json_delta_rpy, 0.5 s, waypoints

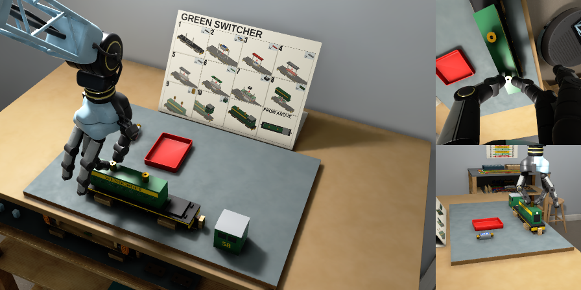R 517 -429 135, 1 -1 -100, -69 72 -1, 10, tips 0 -18 175, 30 96 176, 0 15 178, -30 95 177. Camera -246 -617 857, 75 -5 -66, -3 -100 5

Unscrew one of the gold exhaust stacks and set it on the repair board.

{"arm": {"position": {"x": 0.6, "y": -1.0, "z": 0.8}, "rotation": {"roll": 0.0, "pitch": 0.0, "yaw": 15.5}, "grip": 0.00, "thumb": {"thumb_x": 0.0, "thumb_y": 6.1, "thumb_z": -2.3}, "index": {"index_x": 0.0, "index_y": -0.1, "index_z": 0.1}, "middle": {"middle_x": 0.0, "middle_y": -10.1, "middle_z": -4.4}, "ring": {"ring_x": 0.0, "ring_y": -0.1, "ring_z": 0.1}}}
